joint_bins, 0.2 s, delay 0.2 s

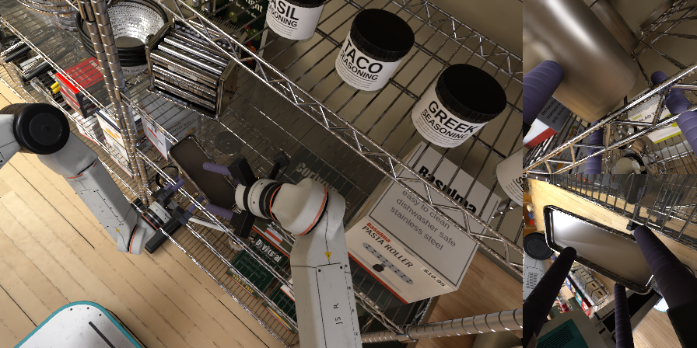R joints 81 53 112 103 96 81 -36, 595 -77 312, 0 74 -67, 86 -34 -37, 82. L joints 77 10 35 87 -158 -122 159, 688 83 -1, 99 0 14, 7 -87 -49, 100. Torso joints 738. Camera 338 -263 937, 47 19 -86, 63 -76 17

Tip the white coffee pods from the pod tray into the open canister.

143 117 113 101 114 148 109 147 128 128 128 128 128 128 128 255 128
